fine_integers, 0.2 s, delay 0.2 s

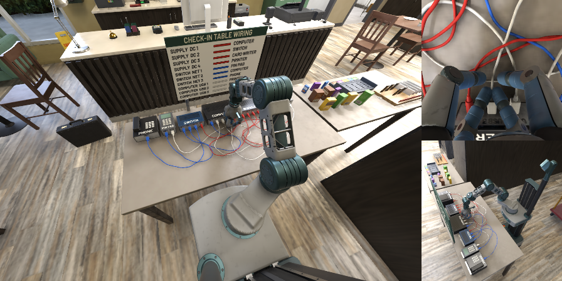R 588 -177 31, 5 0 -100, 70 71 4, 18, tips 0 -25 158, 26 0 157, 0 11 158, -11 0 158. Base. Head -17 54. Camera 9 141 720, 56 -17 -81, -30 -95 0
58812,-17717,3127,11694,28662,313,1788,0,-2541,15771,2551,0,15734,0,1146,15846,-1094,0,15824,0,0,0,-3013,9413

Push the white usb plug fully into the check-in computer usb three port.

58897,-17721,3204,11668,28595,336,375,0,-2561,15778,2587,0,15747,0,230,15318,-385,0,15392,10,1,1,-2997,9413
